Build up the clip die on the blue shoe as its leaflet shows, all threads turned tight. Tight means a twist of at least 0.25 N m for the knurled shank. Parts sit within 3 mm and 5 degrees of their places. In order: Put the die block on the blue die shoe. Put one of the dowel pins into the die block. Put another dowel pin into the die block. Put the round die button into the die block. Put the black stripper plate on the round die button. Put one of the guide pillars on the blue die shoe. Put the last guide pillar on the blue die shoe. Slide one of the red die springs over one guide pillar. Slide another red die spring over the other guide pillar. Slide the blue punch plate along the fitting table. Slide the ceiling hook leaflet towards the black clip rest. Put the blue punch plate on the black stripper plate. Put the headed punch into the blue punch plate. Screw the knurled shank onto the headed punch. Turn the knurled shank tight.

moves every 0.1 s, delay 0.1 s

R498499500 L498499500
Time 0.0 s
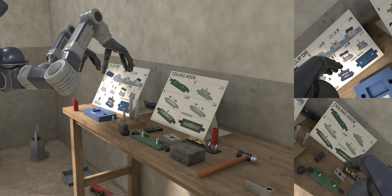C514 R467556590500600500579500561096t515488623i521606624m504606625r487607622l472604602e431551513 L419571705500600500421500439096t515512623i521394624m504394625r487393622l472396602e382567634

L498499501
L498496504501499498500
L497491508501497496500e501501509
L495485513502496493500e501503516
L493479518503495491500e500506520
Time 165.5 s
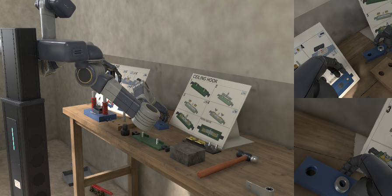C514 R513635667491597522594500535050t515515624i524580625m507580626r490543555l478541551e499600568 L449589704511595471406500465070t515496624i524411625m506411625r490460566l479461560e349572731

hold
Rt500516497i500492499m499491498 L512506495
Rt500501500i500500501m500499500 L526513491
Rt500498500i500501500m500501500 L536518488
Rt500498500i500502500m500502500 L540520486e537503499
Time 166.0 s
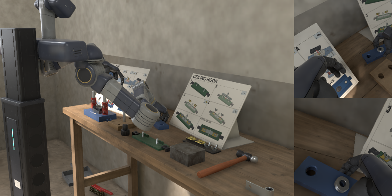C514 R513635667491597522594500535052t515514624i524581626m507581626r490543555l478541551e499600568 L455592702511595471406500465070t515496624i524411625m506411625r490460566l479461560e355572731

R500500496t500497500i500503500m500503500 L541521486500499500500e538503497
R502500492501500500500t500491500i500507500m500507500r500499502l500499502e498497492 L541521486e539505494
R504499487t500492500i500507500m500510500r500498506l501497503 L541522486e539506491
R505499483502500501500t500496500i500503500m499509500r500499504l500498505 L542522486e538506489
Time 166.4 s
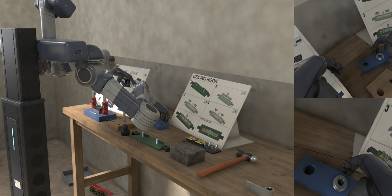C514 R514635665491597523594500535061t515509625i524585626m507585626r490543556l478541552e498600566 L473602696510595471406499465070t515496624i524411625m506411625r490460566l479461560e372574730

R506499481m499501500r500497504 L542522486e539506486
R506499480502500501500m500497500r500498504l501499503 L541522486e537506484
R507499479503500501500l501500502 L540524487e534507482
R506499479503500501500r500500502l501500502 L537526488500499499500e532509480
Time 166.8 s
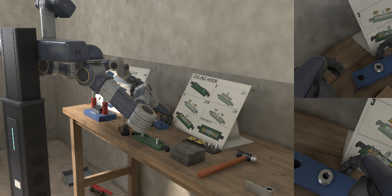C514 R517635657490596525594500535070t515505624i524588626m506590626r490539562l478539557e494599556 L492612690510595471406499465070t515496624i524411625m506411625r490460566l479461560e389576724

R506498481502500501500r500500502 L527527491e523510483
R505499484l500500501 L516525495e513510488
R502499491r500501501 L507515499
Rr500501501l500501501 L501504500
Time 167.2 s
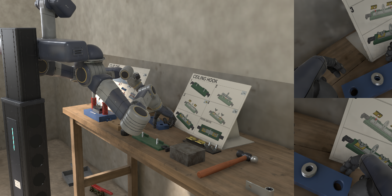C514 R520635649489595529594501535069t515505624i524588626m507589626r490539565l479538559e488598547 L505624686510595471406499465070t515496624i524411625m506411625r490460566l479461560e400580717

hold
hold
hold
hold
R498499500
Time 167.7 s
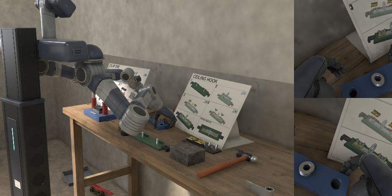C514 R520635648489595528594501535069t515505624i524588626m507589626r490540566l479539560e488597547 L506625686511595471407500464070t515496624i524411625m506411625r490460566l479461560e400581717

R498499501
hold
hold
hold
L498508501
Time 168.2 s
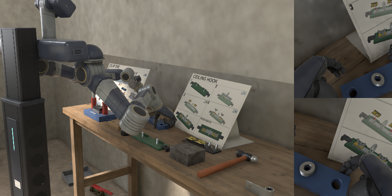C514 R520635649489595528594501535069t515505624i524588626m507589626r490540566l479539560e488597547 L506625686511595471407500464070t515496624i524411625m506411625r490460566l479461560e400581717

R498500500501499500500 L498517501
L499519501
R499499499500500500500 L499517500
R499499499 L498513500
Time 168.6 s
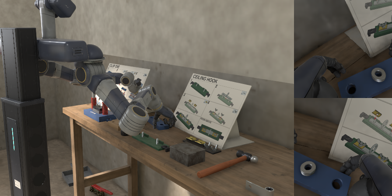C514 R520635649488595529593500536069t515505624i524588626m507589626r490540566l479539560e487598547 L506632686511595471407500464070t515496624i524411625m506411625r490460566l479461560e400584716

L498509500
hold
hold
hold
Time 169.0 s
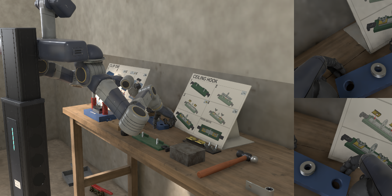C514 R520635649488595529593501536069t515505624i524588626m507589626r490540566l479539560e487598547 L506635686511595471407500464070t515496624i524411625m506411625r490460566l479461560e399586715

L499499500
Rt500504500i500497500m500496500 Lt500496500i500504500m500504500
Rt500505500i500496500m500495500 Lt500495500i500505500m500505500
Rm500495500 Lt500495500i500505500m500505500
Rt500504500i500496500m500495500 Lt500496500i500505500m500505500
Rt500504500i500496500m500494500 Lt500496500i500505500m500505500
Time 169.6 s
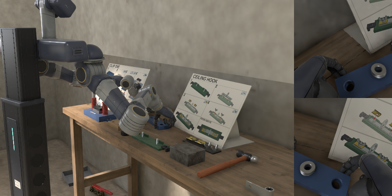C514 R520635649488595529593501536061t515509624i524585626m507584626r490540566l479539560e487598547 L506635686511595471407500464061t515492624i524416625m506416625r490460566l479461560e399586715

Rt500504500i500496500m500494500 Lt500496500i500505500m500505500
Rt500504500i500495500m500500499 Lt500496500i500501500m500500501
Rt500499500i499500500m500498499 Lt500499500m500501500
Rt500511499i499495499m499493498r500500499l500500499 Lt500488499i499506500m500506499r500500499l500500499
Rt501523496i499489498m499486497r500500497l500500497 Lt501476496i498513499m500512497r500500497l500500497
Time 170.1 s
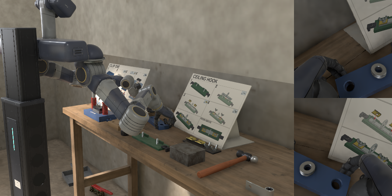C514 R520635649488595529593501536054t515512625i524582626m507581625r490540566l479539560e487598547 L506635686511595471407500464054t515488624i524419625m506419626r490460566l479461560e399586715

Rt502531493i499484498m499483496 Lt502469493i498517497m500516495l501500497
Ri499484498r500500497l501501497 Lr500500497
Rt503531492i499483497m500481495r500500497 Lt503468493i499518497m499517496r500500497l501499498
Rr500500497l501501498 Lt502468492l501500498
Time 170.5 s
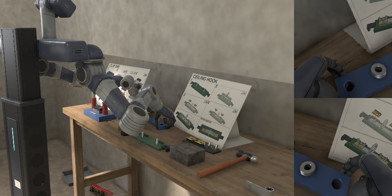C514 R520635649488595529593501536050t515515624i524580625m506580625r490540562l479540556e487598547 L506635686511595471407500464050t515486624i524421625m507421625r490460562l479461557e399586715

Rr500500497l500500498 Lr500500497l500500498
R498496500 L498496499
R498493500r500501497l500500498 L498493500r500499497l500500498
R499490500 L499490500
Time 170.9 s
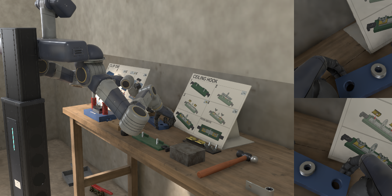C514 R520635649488595528593501536050t515514624i524579625m507579625r491540559l479540554e487598547 L506635686510595471407499464050t515486624i524421626m506421625r490460559l479460554e399586715

R499487500 L499487500t503468492l500499498e502492502
R498485499t502532492m499483495r499501499l500501498 L498485499
R498480499 L497480499r499499499
R498474500500499499500 L496473500
